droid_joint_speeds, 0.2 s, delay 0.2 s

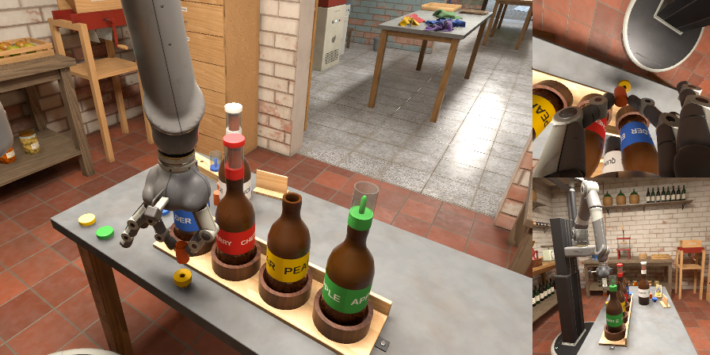R joints 46 42 4 133 -10 10 -150, 326 -231 129, -2 6 -100, -37 93 6, 20, tips 0 -23 175, 30 100 175, 0 20 177, -30 100 174. Torso joints 876. Camera -15 -685 612, 68 51 -52, 61 -79 3

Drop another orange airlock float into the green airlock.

[0.34, -0.23, 0.05, -0.34, 0.06, 0.64, -0.04, 0.97, 0.000, 0.000, 0.000, 0.000, 0.000, 0.000, 0.000, 0.000, 0.000, 0.000, -0.010, 0.002, 0.000]
